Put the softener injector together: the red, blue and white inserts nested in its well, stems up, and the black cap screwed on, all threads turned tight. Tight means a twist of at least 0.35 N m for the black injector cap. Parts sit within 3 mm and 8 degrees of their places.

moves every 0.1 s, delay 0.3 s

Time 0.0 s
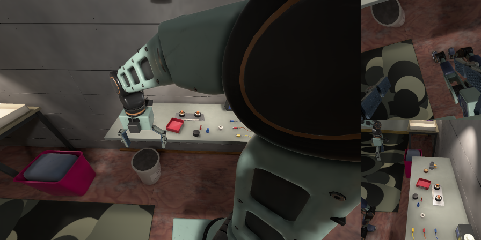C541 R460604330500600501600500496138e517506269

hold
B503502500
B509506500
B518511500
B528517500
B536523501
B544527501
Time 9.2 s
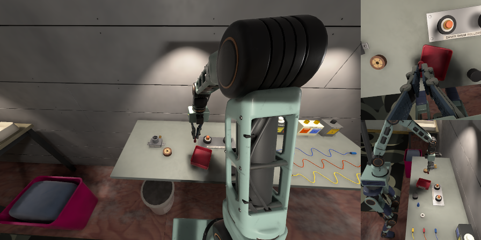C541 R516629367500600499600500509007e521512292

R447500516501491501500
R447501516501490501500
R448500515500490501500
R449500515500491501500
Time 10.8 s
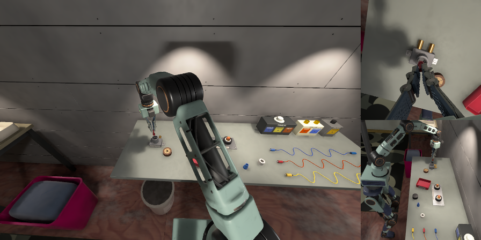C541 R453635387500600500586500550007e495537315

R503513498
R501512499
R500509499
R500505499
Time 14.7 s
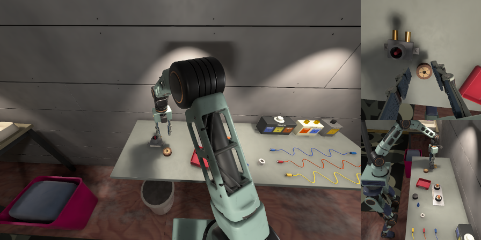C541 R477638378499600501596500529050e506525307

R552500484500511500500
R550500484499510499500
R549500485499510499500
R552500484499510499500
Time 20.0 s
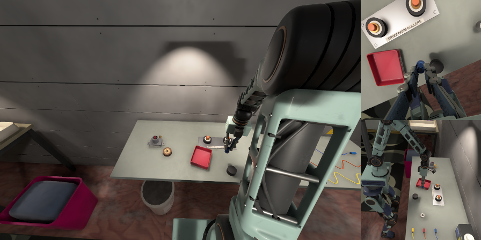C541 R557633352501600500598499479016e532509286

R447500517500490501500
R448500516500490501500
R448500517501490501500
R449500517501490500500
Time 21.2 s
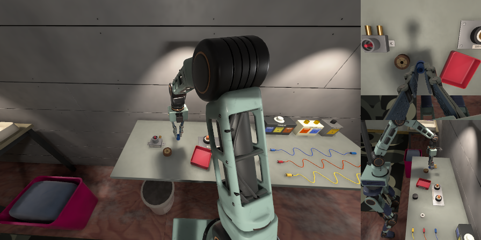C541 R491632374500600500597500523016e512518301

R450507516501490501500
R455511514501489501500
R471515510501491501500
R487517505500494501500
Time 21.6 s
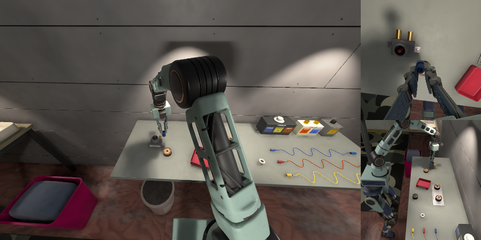C541 R465633382501600499592500539016e500530311

R497510501
hold
R500500500
hold
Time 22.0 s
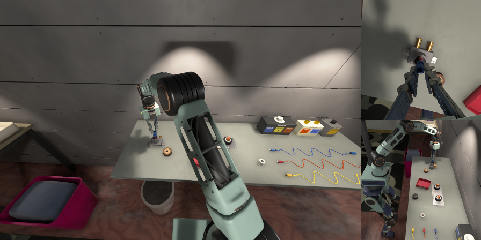C541 R454639386500600499587500550016e495537315

hold
R500502500
R500504500
R500506500
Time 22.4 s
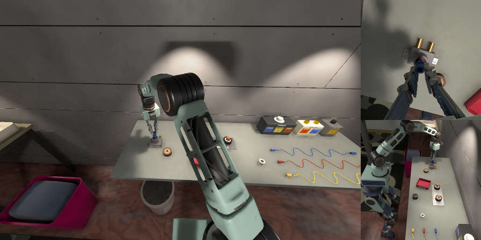C541 R454639386500600500587500550016e495537315

R500506500
R500506500
R500505500
R500505500
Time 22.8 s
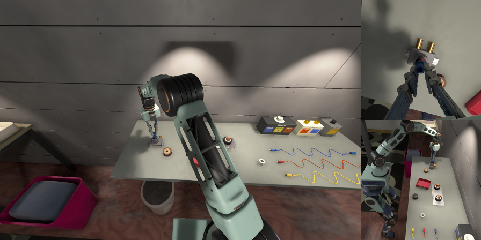C541 R454641386500600500587500550016e495538316

R500506500
R500506500
R500505500
R501505500
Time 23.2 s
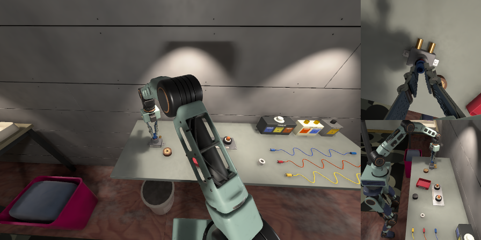C541 R454644386500600500587500550016e495539317

R501506500
hold
R500501500
R500501500
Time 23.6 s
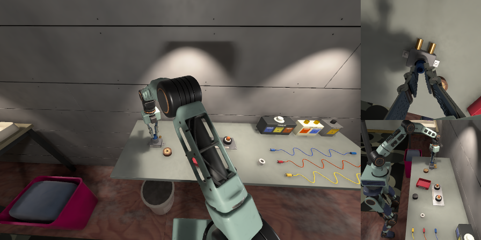C541 R454646386500600500587500550016e494539317

hold
R499502500
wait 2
R499503499
R500505499
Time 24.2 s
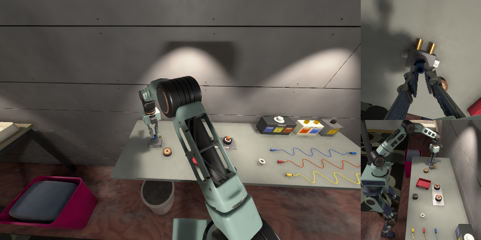C541 R454646386500600500587500550016e494540317

R500507500500500500500
R500509500
R500501501
R500501500
hold
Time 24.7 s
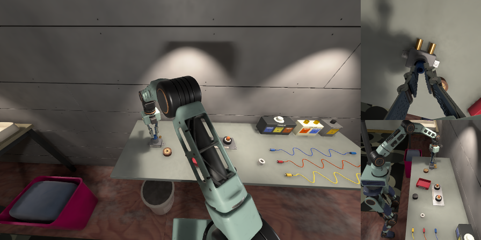C540 R454647386500600501587500550016e494540317

hold
hold
hold
hold
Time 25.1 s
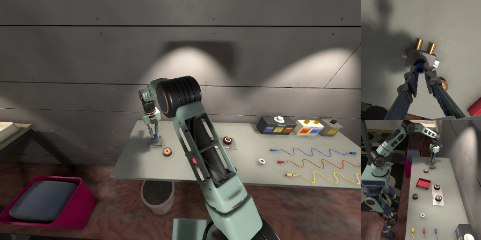C541 R454646386500600500587500550016e494539317

hold
R499500500
R499501500
hold
R500501500
hold
R500501501
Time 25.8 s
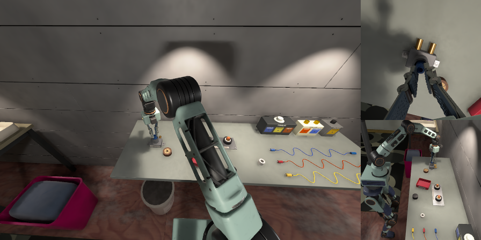C541 R454647386500600500587500550016e494540317

hold
hold
R499500499
R500501499
hold
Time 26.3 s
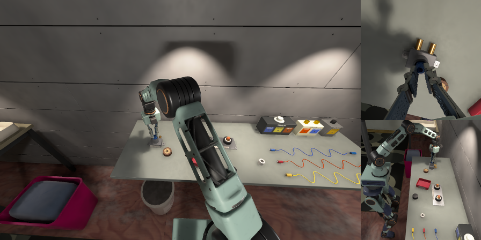C541 R454647386500600500587500550016e494540317

R501503500
R500505500
R500505500
R500504500
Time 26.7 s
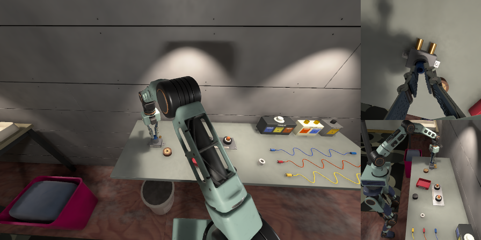C541 R454647386500600500587500550016e494540317

R500505500
R500505500
hold
hold
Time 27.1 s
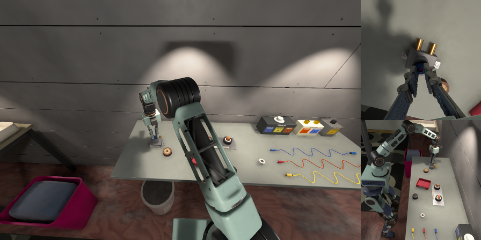C541 R454649386500600500587500550016e494541318

R500502501500500500518
R500501500
R500499500
R500498500
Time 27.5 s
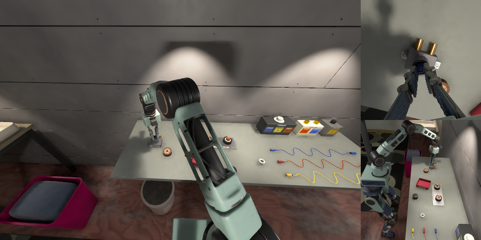C541 R454650386500600500587500550016e494541318

hold
hold
hold
R500492500500501500516
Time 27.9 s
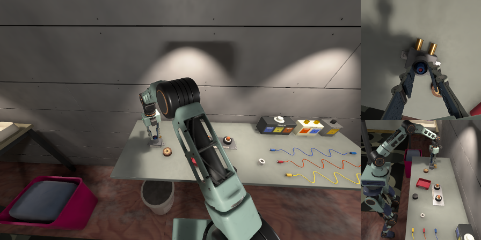C541 R454650386500600500587500550034e494541318

R503483500500504500500
R516477496500507500500
R532476493500510500500
R544483490500511500500
R550493489500511500500
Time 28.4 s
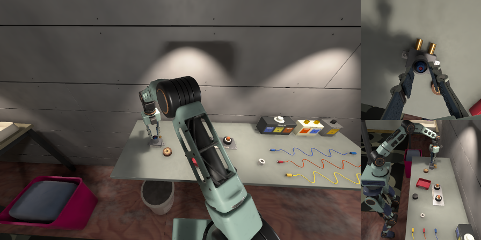C541 R455646386500600500588500548041e494539317

R551499489499511500500
R553500488499511500500
R554500488500510499500
R553500488500510499500
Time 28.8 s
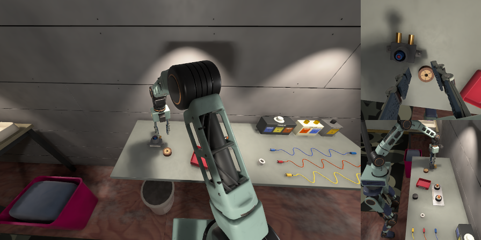C541 R475639381500600501595500531050e506526309

R551500489499510500500
R552500489499510500500
R552500488499509499500
R552499488500509499500
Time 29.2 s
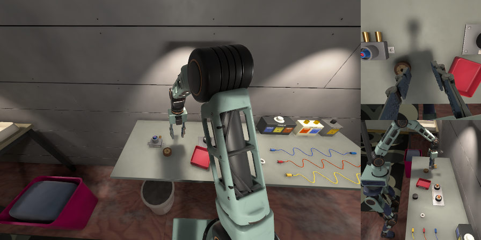C541 R495639376500600501598500518050e513521304

R553500489500510499500
R553500488500510500500
R552500489499510500500
R551500489499510499500
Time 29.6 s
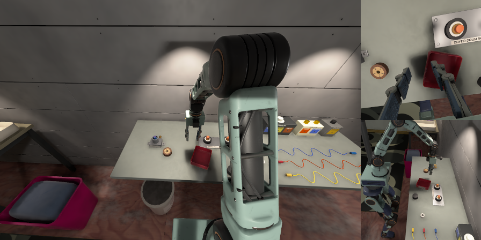C541 R519639371500600500600500503050e522516300

R551500489500510499500
R552500488500510499500
R553500488500510500500
R552500489500510500500
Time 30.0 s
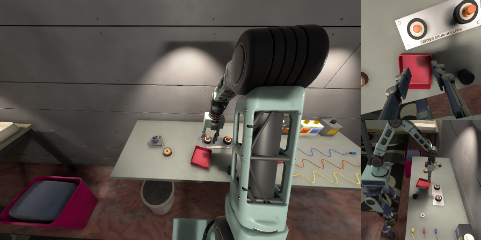C541 R545639365500600500599500485050e531514297

R552500489500510499500
R552501489500510499500
R552501489500510500500
R552503489500510500500
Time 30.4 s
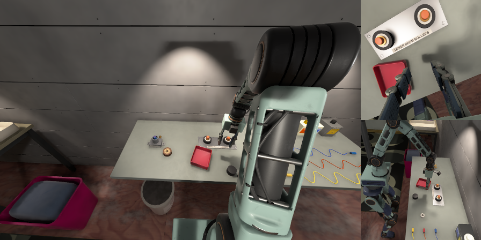C541 R568639359499600500596501470050e539515297

R554505488500511499500
R552508488500512499500
R551512489500512499500
R548518490500512500500e523518516
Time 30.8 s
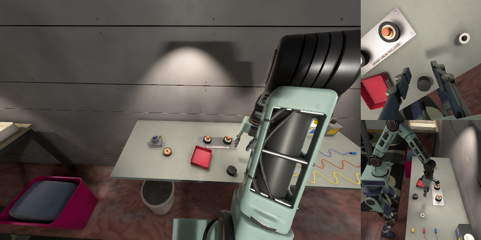C541 R591640354499600500590501456050e548518300

R541527491500513500500
R533533493500513499500
R518529496500509499500
R506521499500505499500
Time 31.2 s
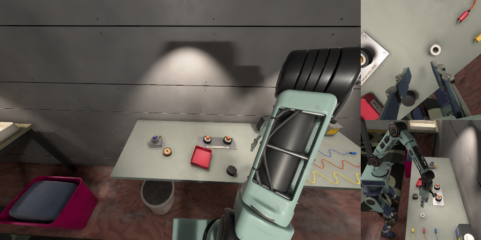C541 R610645349499600500581501442050e556523304

R501511501
R500503500
hold
hold
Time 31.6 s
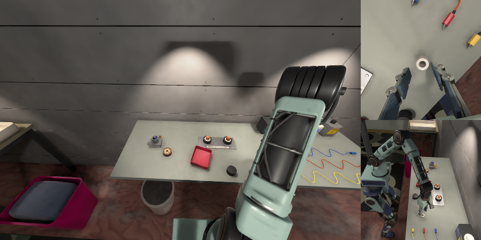C541 R620657347499600500572500431050e563531310

R502504499500500500496
R504510498
R503513499
R501512500
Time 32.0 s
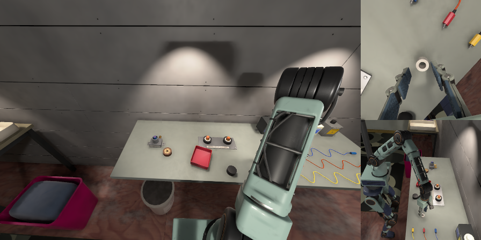C541 R620658347500600500572500431050e564532310

R500507500
hold
hold
R500500500500500500472
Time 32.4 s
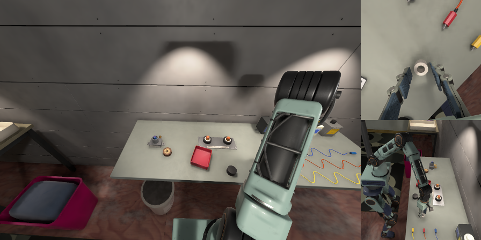C541 R621663347500600500572500431046e566534312

hold
hold
hold
hold
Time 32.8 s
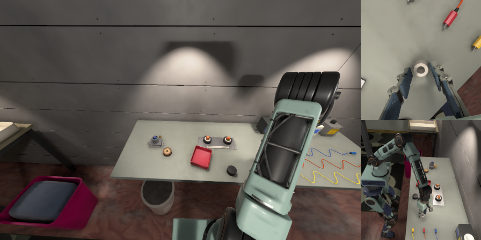C541 R621663347500600500572500431035e566534312

hold
hold
hold
R500492500500499500500
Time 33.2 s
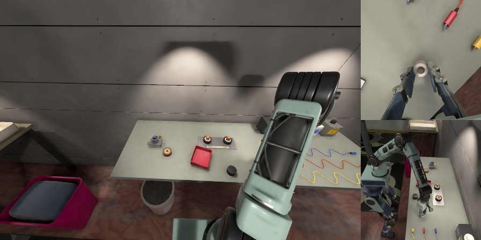C541 R621663347500600500572500431031e566534312

R499481500500497500500
R492467501500493500500
R483459504500489500500
R471460507500487500500
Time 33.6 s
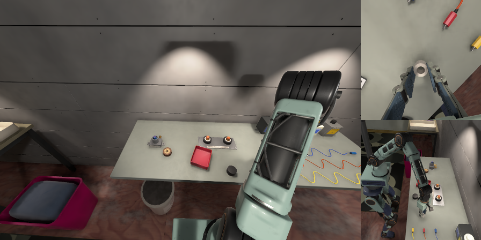C541 R621659347500600500574500432030e565532310

R460468508500487500500
R454476510499487500500
R451482511499488500500
R449488512500489501500
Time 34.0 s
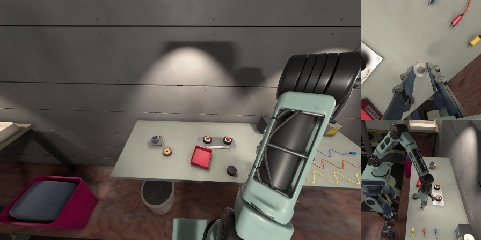C541 R611644349500600501583500445030e557524304

R447490512500488501500
R447493512499489501500
R447496512499490500500
R446498512500490500500
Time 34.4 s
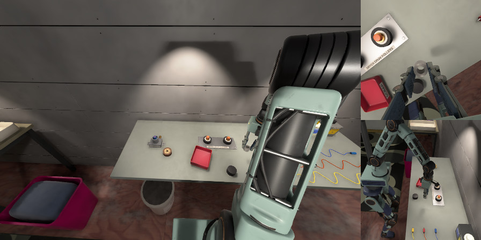C541 R586636355501600501593500463030e543515297

R447498511500490501500
R447499512500490501500
R447500512500490501500
R447500512500490501500
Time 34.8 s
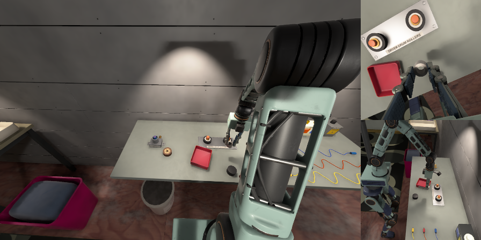C541 R566635360501600500597499476030e537513295

R447500512500490500500
R447500512500490500500
R447500512500490501500
R448500512501490501500
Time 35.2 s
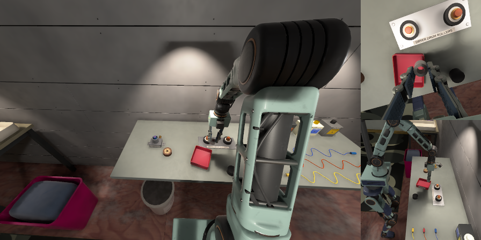C541 R539635366501600500600499493030e528513296

R448501512501491501500
R447500512500491501500
R447500511500490500500
R446500512500490500500
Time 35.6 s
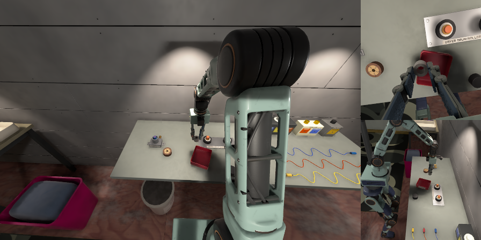C541 R518635371500600500600500507030e523515298

R447500512500490501500
R448500512500490501500
R447500512501490501500e475515512
R446501512501490500500
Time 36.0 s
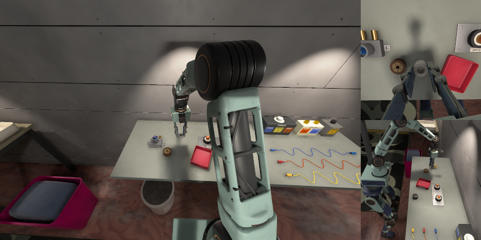C541 R492635377501600499597500523030e513521305

R448502512501490500500
R449506512500490501500
R453512511500490501500
R471516507501492501500
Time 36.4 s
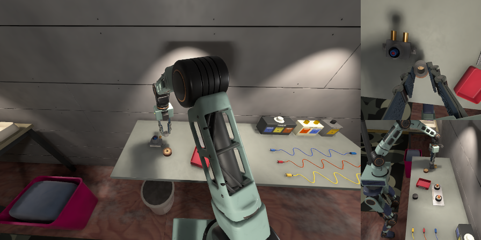C541 R471635382501600500593499536030e505526309

R487516503501494501500
R497509501
hold
R501500500
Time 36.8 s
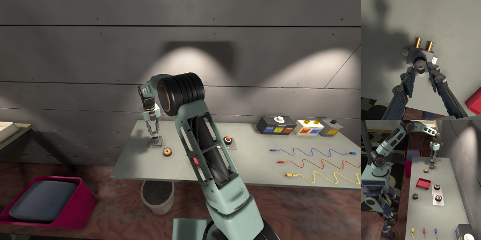C541 R454642386500600500587500550030e495538316

hold
hold
hold
R500501500
R500503500
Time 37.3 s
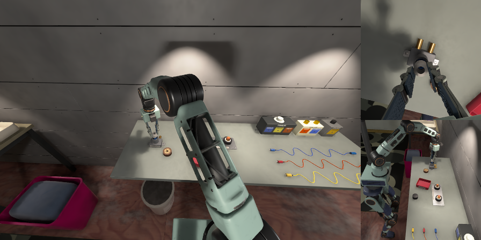C541 R454642386500600500587500550030e495538316

R500504500
R500504499
R500503499
hold
R500501500
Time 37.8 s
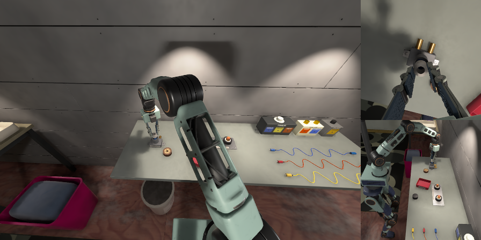C541 R454644386500600500587500550030e495538316

hold
R501501500
R501500501
R500500501
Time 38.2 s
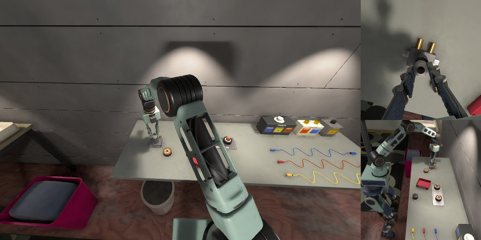C541 R454645386500600500587500550030e495538316

R499501501
R499502500
R499503500
R500504500
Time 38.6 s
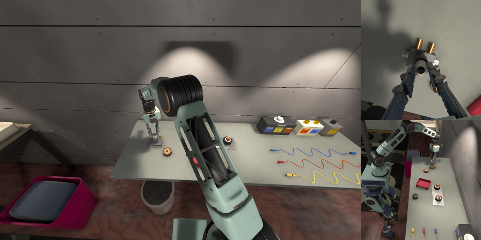C541 R454645386500600500587500550030e495539317

R500504500
R500504499
hold
hold
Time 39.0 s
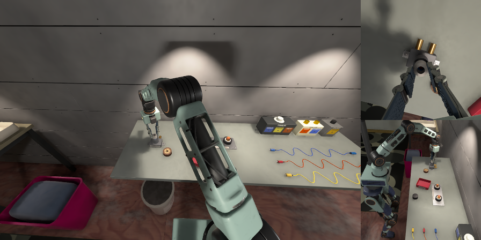C541 R454646386500600500587500550030e495539317

R501502499
R501502500
hold
R500503501
hold
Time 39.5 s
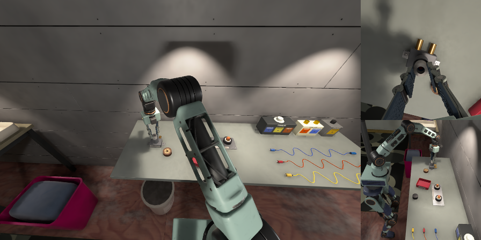C541 R454647386500600501587500550030e495539317

R499505500
R500507500
R500509500
R499501501
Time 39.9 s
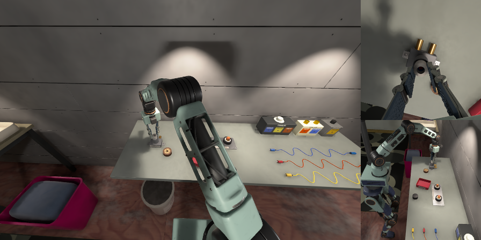C541 R454647386500600500587500550030e494540318

R499500501
hold
hold
hold
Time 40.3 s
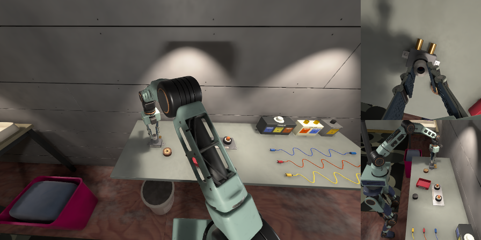C541 R454647386500600500587500550030e495539317

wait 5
R499501500
hold
hold
R500502500
hold
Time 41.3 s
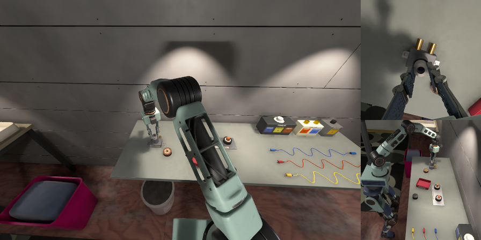C541 R454647386500600500587500550030e494540317

R500502501
R499502501
R499503501
R499504500
R499506500
